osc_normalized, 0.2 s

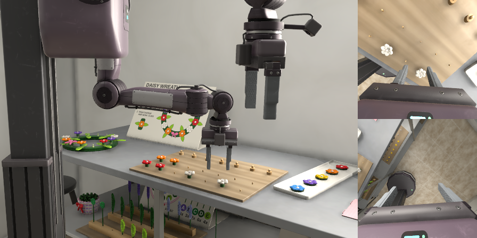R 393 -329 330, 0 0 -100, 0 -100 0, 110. L 414 141 68, -1 1 -100, 98 -17 -1, 50. Base. Camera 185 -999 434, 9 98 -18, 100 -9 1

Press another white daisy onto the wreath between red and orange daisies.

[0.002, -0.002, -0.001, 0.000, 0.000, 0.000, -1.00, 0.036, -0.145, 0.000, -0.003, 0.001, -0.053, 0.10, 0.000, 0.000, 0.000]
